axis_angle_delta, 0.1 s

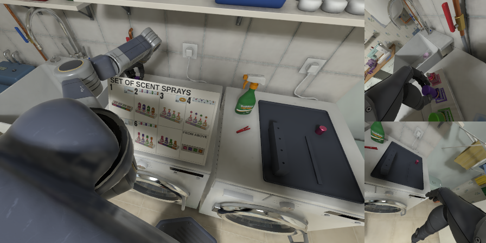R 344 -342 204, 0 0 -100, 100 0 0, 96, tips 15 -12 123, 21 106 124, 4 106 125, -13 107 122, -28 104 102. L 461 638 132, 0 0 -100, 37 -93 0, 20, tips 15 -28 124, 24 -62 125, 7 -63 125, -10 -43 56, -22 -42 51. Base. Head 39 52. Camera 91 48 625, 48 39 -79, 63 -78 0

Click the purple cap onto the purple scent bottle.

right position: 0.0 0.0 0.0; thumb: 0.0 0.0 0.0
left position: 0.0 0.0 -0.8; gripper: 0.5; thumb: 0.3 -2.7 -1.0; index: -0.3 1.3 -0.5; middle: -0.1 1.4 -0.6; ring: 0.0 0.0 0.0; little: 0.1 0.1 0.1
base: 0.0 0.0 0.0
